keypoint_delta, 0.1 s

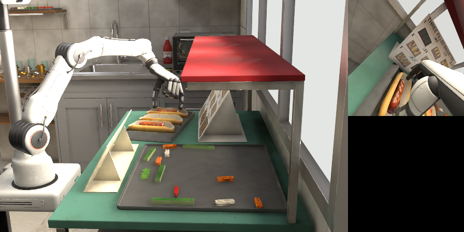R -41 466 1868, -8 97 -25, 96 0 -28, 70, tips 22 4 177, 22 129 179, 9 62 100, -14 57 90, -30 56 81. Base. Camera 540, -1 27 96, 100 2 0

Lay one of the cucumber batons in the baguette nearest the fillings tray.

R499490468487500515502500490t500490500i500510500m500500503r500500502l501500502 B500500500
